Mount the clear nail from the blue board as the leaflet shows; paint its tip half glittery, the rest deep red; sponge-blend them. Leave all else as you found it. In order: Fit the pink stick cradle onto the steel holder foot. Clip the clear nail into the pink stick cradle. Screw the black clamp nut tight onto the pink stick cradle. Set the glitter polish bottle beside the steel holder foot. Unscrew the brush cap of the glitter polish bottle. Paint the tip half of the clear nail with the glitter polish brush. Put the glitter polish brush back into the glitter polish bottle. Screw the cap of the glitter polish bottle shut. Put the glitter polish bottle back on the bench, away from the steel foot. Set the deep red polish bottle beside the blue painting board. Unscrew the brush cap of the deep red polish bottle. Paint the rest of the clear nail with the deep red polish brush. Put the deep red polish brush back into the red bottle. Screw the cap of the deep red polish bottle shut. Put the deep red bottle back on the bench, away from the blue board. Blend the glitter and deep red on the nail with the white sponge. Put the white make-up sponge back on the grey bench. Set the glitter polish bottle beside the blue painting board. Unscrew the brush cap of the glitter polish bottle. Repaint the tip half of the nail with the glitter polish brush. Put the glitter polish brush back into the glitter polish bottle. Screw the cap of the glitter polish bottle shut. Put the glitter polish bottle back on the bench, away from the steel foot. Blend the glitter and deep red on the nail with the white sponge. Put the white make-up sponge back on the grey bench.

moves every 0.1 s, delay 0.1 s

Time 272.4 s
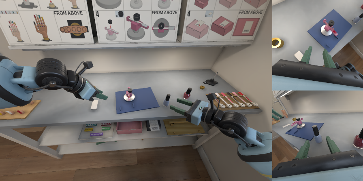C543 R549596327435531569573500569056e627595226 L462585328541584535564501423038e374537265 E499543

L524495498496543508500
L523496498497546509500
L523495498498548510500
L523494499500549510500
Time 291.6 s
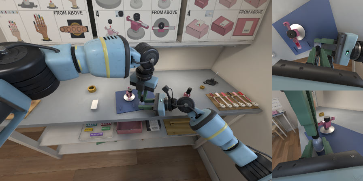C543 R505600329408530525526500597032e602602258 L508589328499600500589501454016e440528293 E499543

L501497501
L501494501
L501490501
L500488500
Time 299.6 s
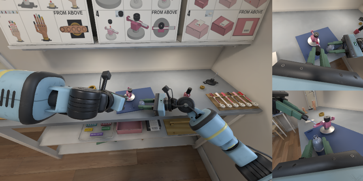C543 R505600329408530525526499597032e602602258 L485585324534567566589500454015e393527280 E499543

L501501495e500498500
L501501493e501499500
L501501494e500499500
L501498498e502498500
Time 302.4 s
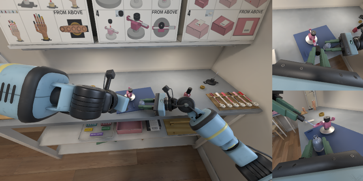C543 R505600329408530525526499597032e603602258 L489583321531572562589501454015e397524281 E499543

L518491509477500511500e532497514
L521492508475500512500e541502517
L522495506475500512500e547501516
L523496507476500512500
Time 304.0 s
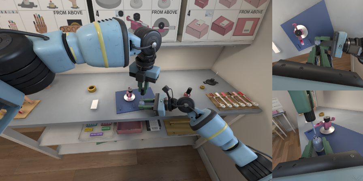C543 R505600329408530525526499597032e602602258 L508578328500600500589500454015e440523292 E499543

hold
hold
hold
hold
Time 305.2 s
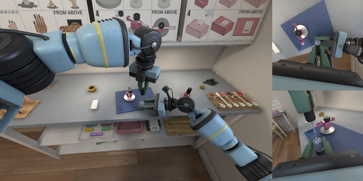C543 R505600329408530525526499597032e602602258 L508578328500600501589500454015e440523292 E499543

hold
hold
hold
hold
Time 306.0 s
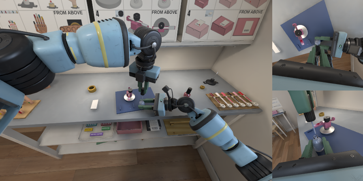C543 R505600329408530525526499597032e602602258 L508578328500600501589500454015e440523292 E499543

hold
hold
hold
hold
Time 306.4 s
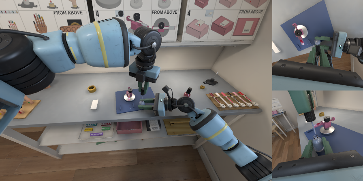C543 R505600329408530525526499597032e602602258 L508578328500600501589500454015e440523292 E499543

hold
hold
hold
hold
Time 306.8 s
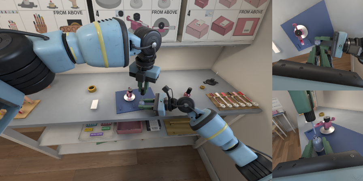C543 R505600329408530525526499597032e602602258 L508578328500600501589500454015e440523292 E499543

hold
hold
hold
hold
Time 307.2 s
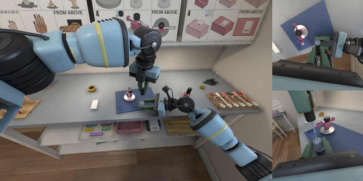C543 R505600329408530525526499597032e602602258 L508578328500600501589500454015e440523292 E499543

hold
hold
L500503500
L500507499
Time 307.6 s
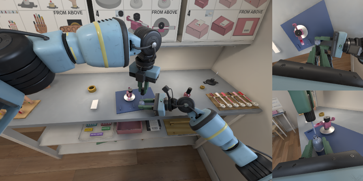C543 R505600329408530525526499597032e602602258 L508578328500600501589500454015e440523292 E499543

L499517500
L499524500
L500523500
L500517501
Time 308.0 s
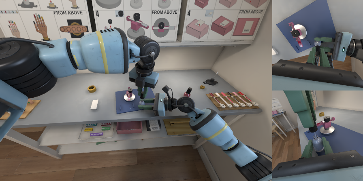C543 R505600329408530525526499597032e602602258 L508584328500600500589500454015e439526292 E499543

L500509501
hold
L500498500
L500495500
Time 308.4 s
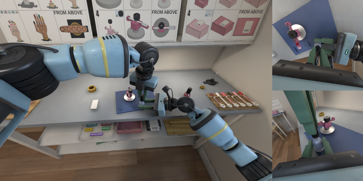C543 R505600329408530525526499597032e602602258 L508589328500600500589500454015e439528293 E499543

L500491500
L500488501
L500487501
L500488500
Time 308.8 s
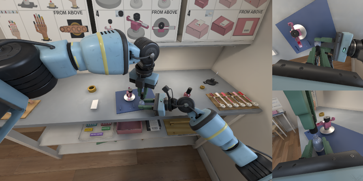C543 R505600329408530525526499597032e602602258 L508585328500600500589500454016e439527292 E499543

L500491500
L500494500
L500497500
hold
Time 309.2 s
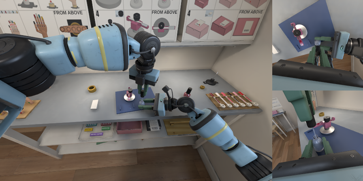C543 R505600329408530525526499597032e602602258 L508581328500600501589500454016e439525292 E499543

hold
L500495501
L499490500
L494492497506500497500
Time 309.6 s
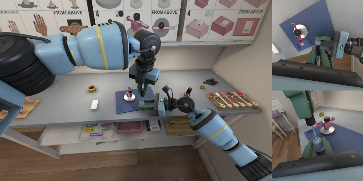C543 R505600329408530525526499597032e602602258 L508579328500600500589500454016e439524292 E499543

L488497495513501493500
L481500492517501490500
L478501490520501489500
L477501489522501489500e445493485
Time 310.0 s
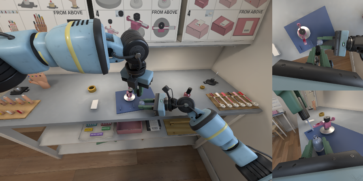C543 R505600329408530525526499597032e602602258 L501578325511597520589500453016e426521290 E499543

L477505488523502488500e448498483
L476509488523502488500e451504482
L476511488523502488500e455511482
L480509489520501489500e462519485
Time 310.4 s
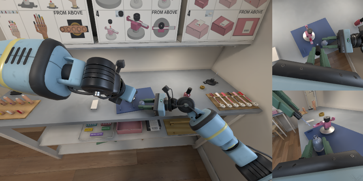C543 R505600329408530525526499597032e602602258 L491581319528582550587500451016e403520283 E499543

L484508492516501491500e470522488
L491505497510501495500
hold
hold
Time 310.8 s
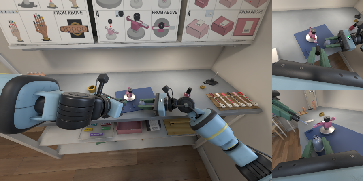C543 R505600329408530525526499597032e603602258 L485583316537567564587500450016e390528278 E499543

hold
hold
hold
hold
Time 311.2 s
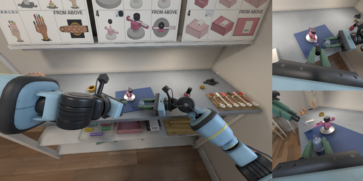C543 R505600329408530525526499597032e602602258 L485583316537567564587500450016e390528278 E499543

hold
hold
L500500500
hold
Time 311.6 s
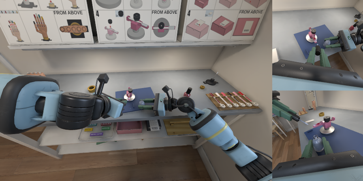C543 R505600329408530525526499597032e602602258 L485583316537567564587500450016e390528278 E499543

hold
hold
hold
hold
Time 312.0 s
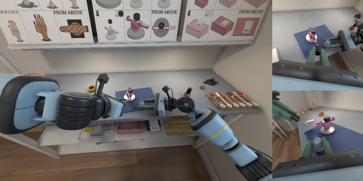C543 R505600329408530525526499597032e602602258 L486583316537567564587500450016e390528278 E499543

hold
hold
hold
hold
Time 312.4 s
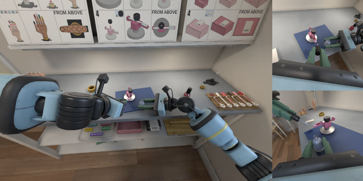C543 R505600329408530525526499597032e602602258 L485583316537567564587500450016e390528278 E499543

hold
hold
hold
hold
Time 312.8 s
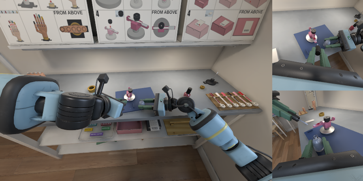C543 R505600329408530525526499597032e602602258 L485583316537567564587500450016e390528278 E499543

hold
hold
hold
hold
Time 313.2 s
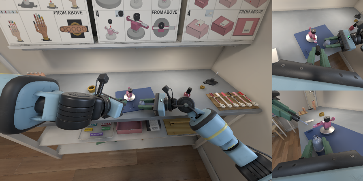C543 R505600329408530525526499597032e602602258 L485583316537567564587500450016e390528278 E499543

hold
hold
hold
hold
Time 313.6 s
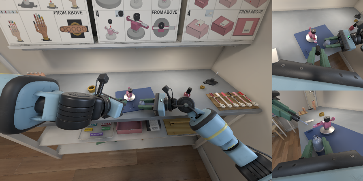C543 R505600329408530525526499597032e602602258 L485583316537567564587500450016e390528278 E499543

hold
hold
hold
L502501507
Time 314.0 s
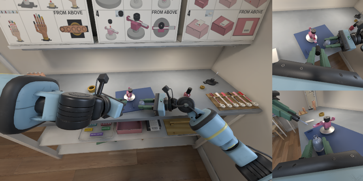C543 R505600329408530525526499597032e602602258 L485583316537567564587500450016e390528278 E499543

L504502513
L506503516
L505504515
L502505511
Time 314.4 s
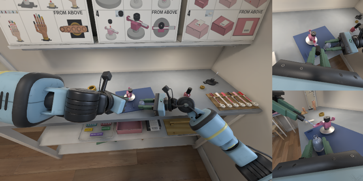C543 R505600329408530525526499597032e602602258 L487584321537567564587500450016e392529280 E499543

L499505507
L497504503
L497502501
L498501497
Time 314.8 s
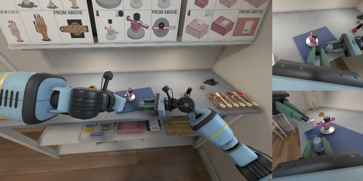C543 R505600329408530525526499597032e602602258 L487586324537567564587500450016e392530280 E499543

L499501495e499496499
L500501493
L500501493
L501499498
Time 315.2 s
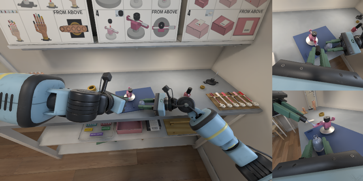C543 R505599329408530525526499597032e602602258 L487585321537567565587500450016e392529280 E499543

L501496503
L500496507
L498499508
L497502506
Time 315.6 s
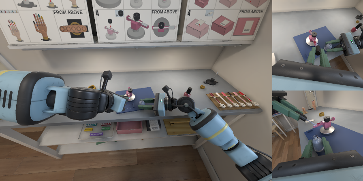C543 R505600329408530525526499597032e602602258 L487584323537567564587500450016e392529280 E499543

L498504502
L499503498
L500501495
L500501493
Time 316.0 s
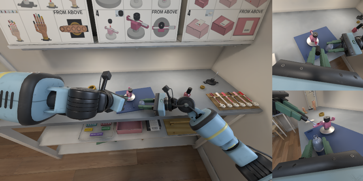C543 R505600329408530525526499597032e603602258 L486585323537567565587500450016e391530279 E499543

L500500494
L499498498
L499496503
L498497508
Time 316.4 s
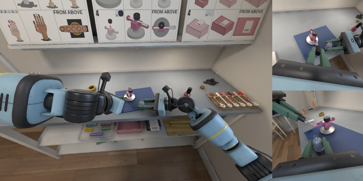C543 R505600329408530525526499597032e602602258 L486585321537567564587500450016e391530279 E499543

L497501509e500497499
L498504506
L500503502
L500503497
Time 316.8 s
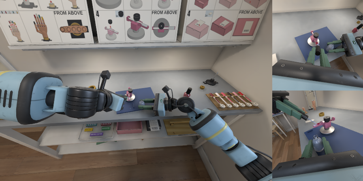C543 R505600329408530525526499597032e602602258 L485585324537567564587500450016e391529279 E499543

L500501494
L500501493
L500501494
L498499498
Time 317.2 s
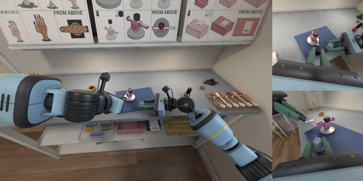C543 R505600329408530525526499597032e602602258 L485585321537567565587500450016e390530279 E499543

L497497503
L497498507
L498502509
L500504506
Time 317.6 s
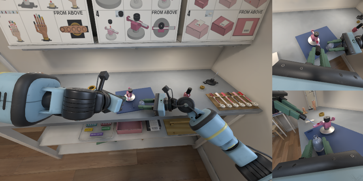C543 R505600329408530525526499597032e602602258 L484585323537567564587500450016e389530278 E499543

L502503502
L502502498
L501501495
L501501493
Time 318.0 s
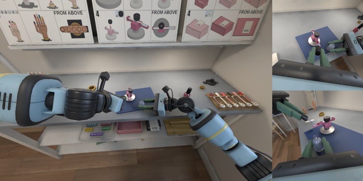C543 R505600329408530525526499597032e602602258 L484586323537567565587501450016e390531279 E499543

L501501493
L500497494e498494498
L500494496498500500500e500490498
L504492501493499503500
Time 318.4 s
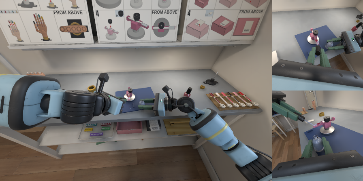C543 R505600329408530525526499597032e603602258 L484585320537567564587500450016e390530278 E499543

L511492504487499507500
L519492507481499511500e534483516
L523490509477499513500e541496521
L525492508474499513500e549500522
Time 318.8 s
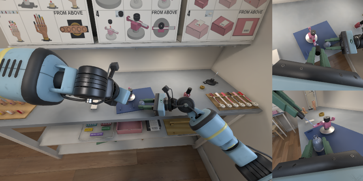C543 R505600330408530525526499597032e602602258 L489582322529580553587500451016e398523282 E499543

L526495507475499512500e553499519
L527496507477499512500
L526497507479498511500
L523499507482498510500
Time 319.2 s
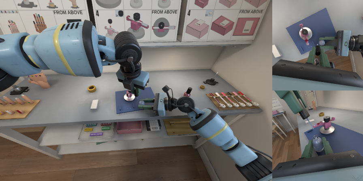C543 R505600329408530525526499597032e602602258 L501578326509598517588500453016e421522290 E499543

L518501506486499508500
L510501504492499504500
hold
hold
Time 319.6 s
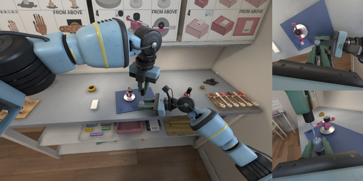C543 R504600329408530525526499597032e602602258 L508578328499600500589500454016e439524292 E499543

hold
hold
hold
hold
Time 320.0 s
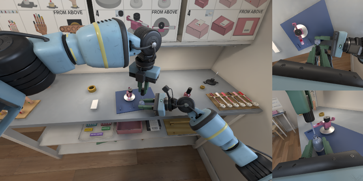C543 R505600329408530525526499597032e602602258 L508578328500600500589500454016e440524292 E499543

hold
hold
hold
hold
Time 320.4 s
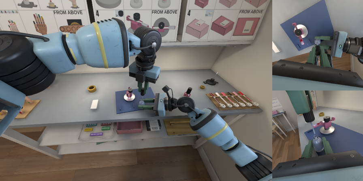C543 R505600329408530525526499597032e602602258 L508578328500600500589500454016e440524292 E499543

hold
hold
hold
hold
